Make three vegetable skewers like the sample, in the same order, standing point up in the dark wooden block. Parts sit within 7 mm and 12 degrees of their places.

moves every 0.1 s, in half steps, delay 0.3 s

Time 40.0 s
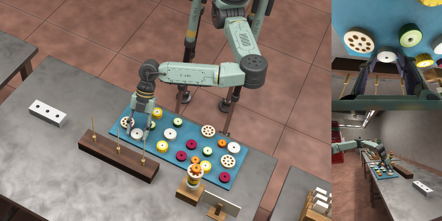C552 R497856500487587452596500474047e595793526

R500502500500500500495
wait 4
R500484500
R497464500500502500500
R484438498500508500500
R468426495500514500500
R451416495500516500500
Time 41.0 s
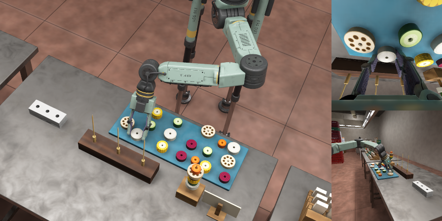C552 R497855500487587452596500474046e595793526

R444412494500514500500
R439408493500512500500
R439410493499512502500
R439412493497514500500
R438412492497514500500e444476510
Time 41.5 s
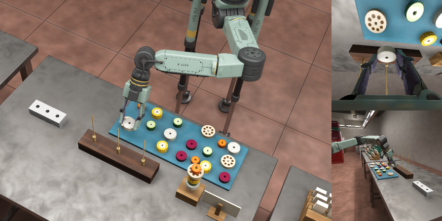C552 R487834499481587454593500463046e587782528

R436412488500514500500
R436418481500514500500
R436426468499516502500
R439440461499516502500
R455464460499514502500
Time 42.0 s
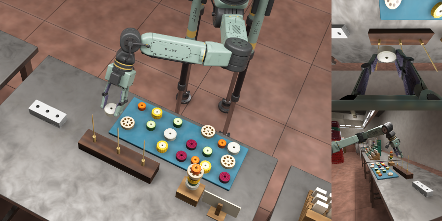C552 R473813497477587456588500453046e576776530

R472482468497510500500
R488496480
R496500492499502502500
hold
hold
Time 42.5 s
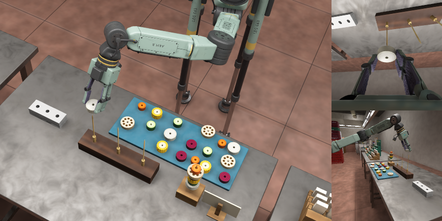C552 R459800488471587459581500442046e561774533

R500508500
R500518500
R500530500
R500534500
R500536500
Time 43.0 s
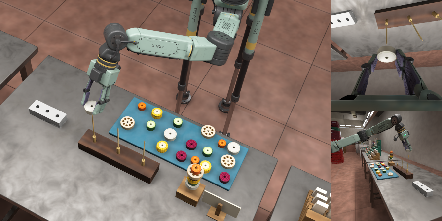C552 R459801487470586459581500442046e561774533

R502534501
R502544501
R500556500
R500570500
R500574500
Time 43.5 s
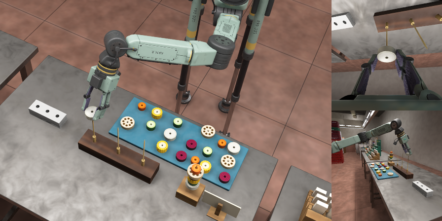C552 R459809487471586459581500442046e563778531

R500578500
R499574502
R499570502
R499560502
R500542500
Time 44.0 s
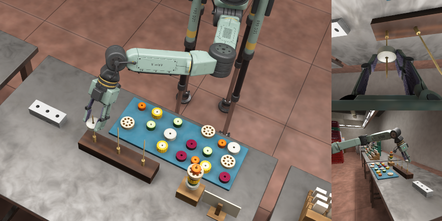C552 R459828487471586459581500442046e566787528

R502526501500500500510
R502510501
R500502500
hold
hold
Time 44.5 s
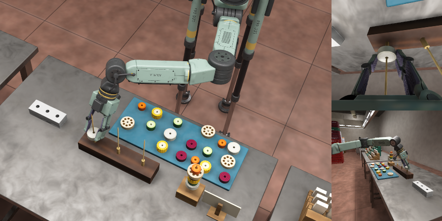C552 R459840488471586459581500442048e566791527

hold
hold
R514498518e515502497
R532496537500500500496e538500494
R560502547500498500500
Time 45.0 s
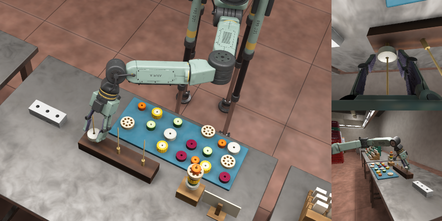C552 R459840487471586459581500442056e566791527

R584510548500494500494
R603518544501494498500
R608522541501496498500
R613524540501496498500
R612524539503494500490
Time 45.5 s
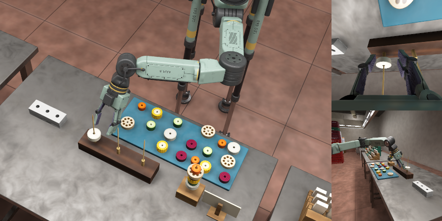C552 R472841497471586458583500444056e583790526

R610524537e599508519
R603524534502496497497e594508522
R583518527502496497500e572510521
R557512519501496498500e551506516
R527506508
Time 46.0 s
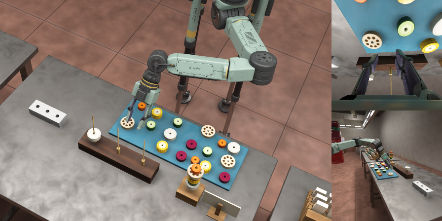C552 R498846506472586457584501446045e605791528

R509504502
hold
hold
R500514500
R500526500
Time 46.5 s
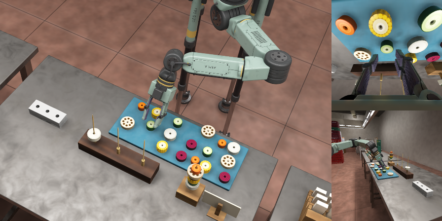C552 R510849510474586457586500448044e617792532

R500534500
R500532500
R500520500
hold
hold
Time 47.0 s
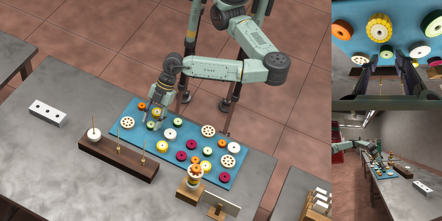C552 R510854510474586457586500448044e616794531

R500500500500500500486
hold
hold
hold
hold
hold
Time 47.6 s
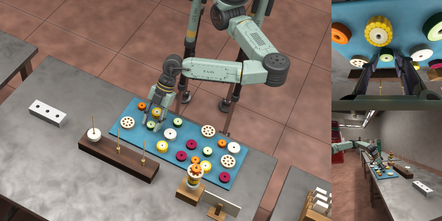C552 R510856510474586457586500448040e616795531

hold
hold
R500482500
R496462499
R473436492500502500500
R448420485500504500500
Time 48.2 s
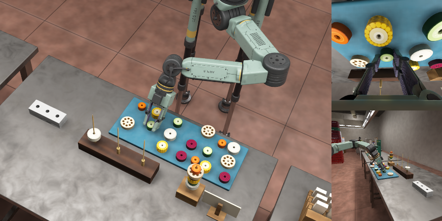C552 R510855510474586457586500448032e616794531

R430414479
R422412477500504500500
R417414476
R416416475e415470492
R416416475497504500500
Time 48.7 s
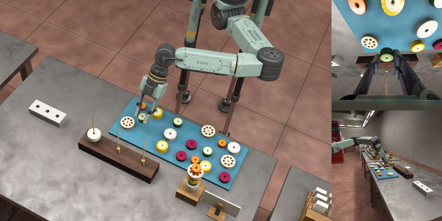C552 R498835506473587458584500446032e604785529

R418420475
R418420472499504502500
R415422467
R420434456500502500500
R425442447497504500500
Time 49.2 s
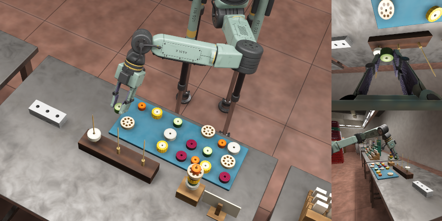C552 R478816501472587458583500444032e587778529

R444464449
R463482459
R484494475
R496500489499502502500
hold
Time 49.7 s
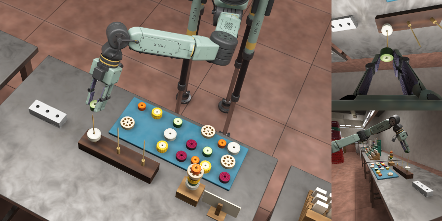C552 R460802490471587460581500442032e564773533

hold
R500518500
R503536500
R503542500
R501536498
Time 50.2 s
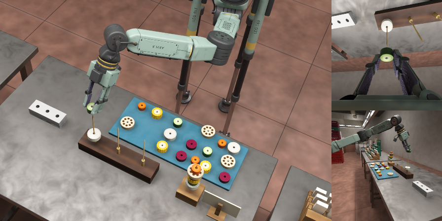C552 R459803488470586459581500441032e562774533

R499538502
R499548502
R500560500
R498564499
R500566500
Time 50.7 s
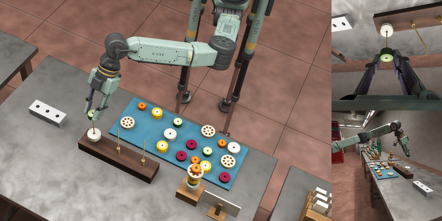C552 R459812488470586459581500441032e564778531

R499564502
R499560502e505536491
R499552502
R500538500
R500522500500500500512
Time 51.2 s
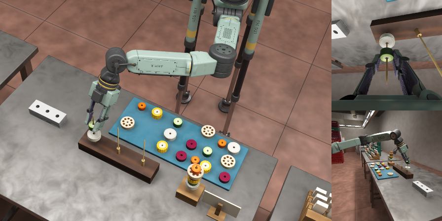C552 R459828488471586459581500441032e566784529

R500510500
hold
hold
hold
hold
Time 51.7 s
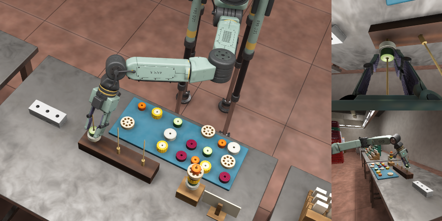C552 R459836488471586459581500441044e566790527

R514498518
R531498539
R557502554500498500500
R577512560500496500503
R593520562
R597524560501496498500
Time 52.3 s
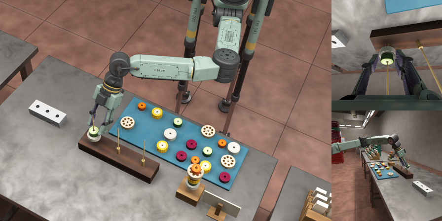C552 R465835494470586459581500442044e573788527

R602528561
R603530560501496498500
R601528558e591510513
R601528558501496498503
R601530558
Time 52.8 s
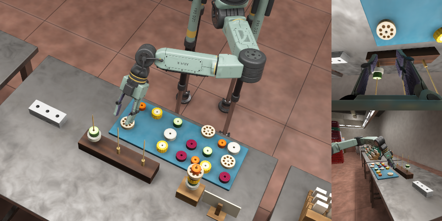C552 R489841510472586458583500444047e597787527

R595526554501496498500
R574520542
R549514528
R525508514
hold
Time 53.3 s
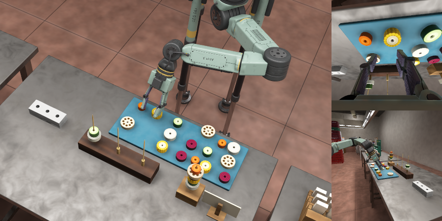C552 R513848523473586457584500446050e618789533

hold
R500500500
R500502500
R500514500
R500526500
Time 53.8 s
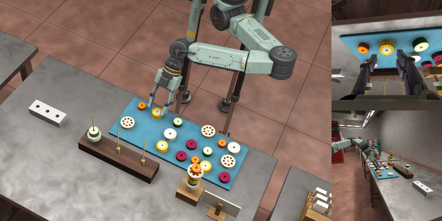C552 R516849525473586457585500447050e621789534

R500532500
R500530500
R500520500
hold
hold
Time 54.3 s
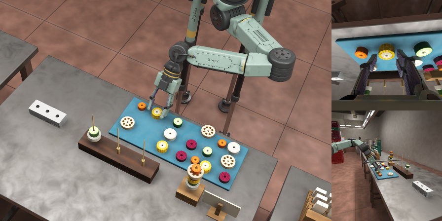C552 R516854525473586457585500447050e620791533

R500500500500500500486
hold
hold
hold
hold
hold
